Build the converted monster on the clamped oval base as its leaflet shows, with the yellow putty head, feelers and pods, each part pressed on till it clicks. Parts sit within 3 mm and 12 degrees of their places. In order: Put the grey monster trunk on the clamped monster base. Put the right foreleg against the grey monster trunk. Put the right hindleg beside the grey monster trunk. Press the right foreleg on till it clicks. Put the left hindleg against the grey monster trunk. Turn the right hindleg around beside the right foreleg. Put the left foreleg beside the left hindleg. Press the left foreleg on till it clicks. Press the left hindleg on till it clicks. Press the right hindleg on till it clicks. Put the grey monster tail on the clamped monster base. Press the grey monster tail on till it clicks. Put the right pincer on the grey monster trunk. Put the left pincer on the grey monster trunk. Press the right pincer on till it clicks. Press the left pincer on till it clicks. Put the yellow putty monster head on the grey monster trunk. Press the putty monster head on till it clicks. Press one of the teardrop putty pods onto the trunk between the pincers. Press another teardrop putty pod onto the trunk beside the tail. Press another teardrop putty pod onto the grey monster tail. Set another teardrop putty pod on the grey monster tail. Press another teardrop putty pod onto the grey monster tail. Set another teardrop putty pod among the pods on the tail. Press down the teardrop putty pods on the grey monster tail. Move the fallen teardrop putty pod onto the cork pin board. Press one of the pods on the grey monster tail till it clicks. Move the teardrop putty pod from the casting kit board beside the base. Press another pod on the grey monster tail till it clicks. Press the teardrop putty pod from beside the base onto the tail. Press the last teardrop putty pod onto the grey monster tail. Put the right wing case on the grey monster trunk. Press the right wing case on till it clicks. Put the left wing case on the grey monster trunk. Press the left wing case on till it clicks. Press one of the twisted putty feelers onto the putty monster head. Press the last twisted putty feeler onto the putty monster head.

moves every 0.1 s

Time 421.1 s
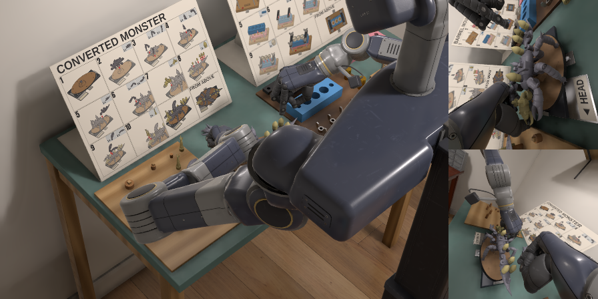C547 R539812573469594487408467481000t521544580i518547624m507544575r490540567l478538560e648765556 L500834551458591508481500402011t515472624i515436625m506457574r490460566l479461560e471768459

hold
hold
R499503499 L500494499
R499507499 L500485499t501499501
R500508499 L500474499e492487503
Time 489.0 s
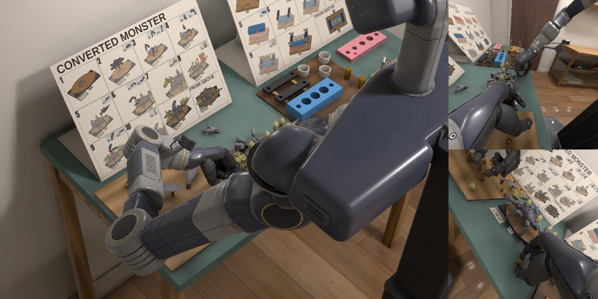C547 R556833554501600500409500540011t515529624i515565626m506544575r490540566l479539560e654759555 L509818518559570460443500418014t515473625i515433626m507456574r490460566l479461560e467768443

R501499501493500503500
R501500501493500503500
R501500501493500503500
R502499501493500503500
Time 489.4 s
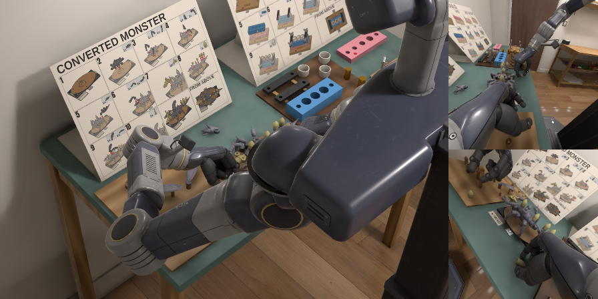C547 R556833554496599490409501540011t515529624i515565626m506544575r490540566l479539560e655753559 L509818518559570460443500418014t515473625i515433626m507456574r490460566l479461560e467768443

R501499500493500504500
R501500500493500504500
R502500501493500503500
R501500501493500503500
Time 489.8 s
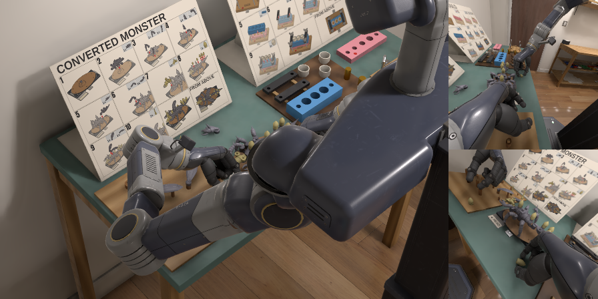C547 R556833555491597479408500540011t515529624i515565626m506544575r490540566l479539560e654746563 L509818518559570460443500418014t515473625i515433626m507456574r490460566l479461560e467768443

R501500501494500503500
R501500500493499503500
R501499500493500503500
R501499501493500503500
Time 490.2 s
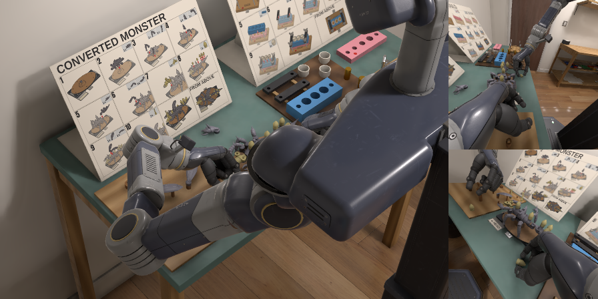C547 R556833555487594469408500540011t515529624i515565626m506544575r490540566l479539560e649738569 L509818518559570460443500418014t515473625i515433626m507456574r490460566l479461560e467768443

R501500501493500503500
R501500501494500503500
R501500501494500503500
R500499502494500504500e493494505
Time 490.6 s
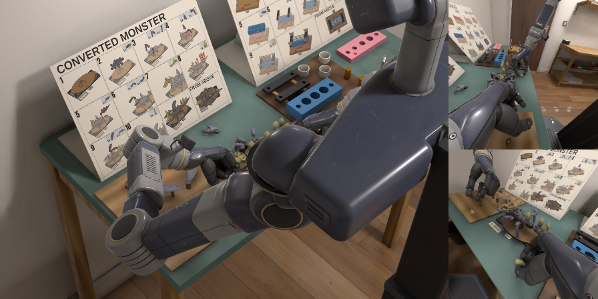C547 R556833556483590460408500540011t515529624i515565626m506544575r490540566l479539560e641730575 L509818518559570460443500418014t515473625i515433626m507456574r490460566l479461560e467768443

R500499501494500503500e505505497
R502500499494500502500
R502500499494500502500
R501500500495500502500
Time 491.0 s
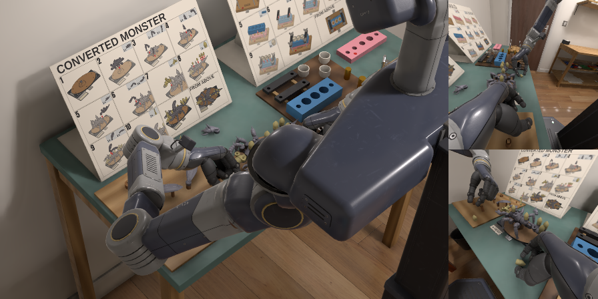C547 R557833556479585452408500540011t515529624i515565626m506544575r490540566l479539560e642732574 L509818518559570460443500418014t515473625i515433626m507456574r490460566l479461560e467768443

hold
hold
hold
R501500498i501497499
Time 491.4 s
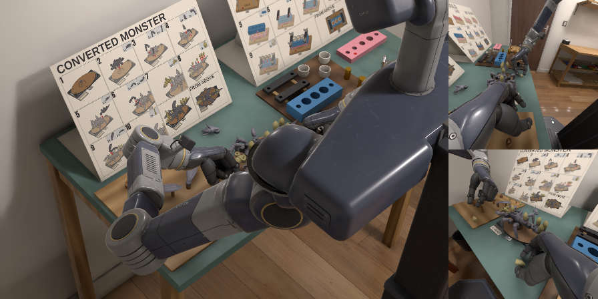C547 R557833556479585451408500540011t515529624i515565626m506544575r490540566l479539560e642732574 L509818518559570460443500418014t515473625i515433626m507456574r490460566l479461560e467768443

R500501498501501500500t500506499i501491498m500500499r500500499l500500499
R500502498t500502500i500498500r499500500l501500500
R500502499500501500500t501509498i501492498r500500499l500500499
R500502499t500499501i500503501r500500501l500500501
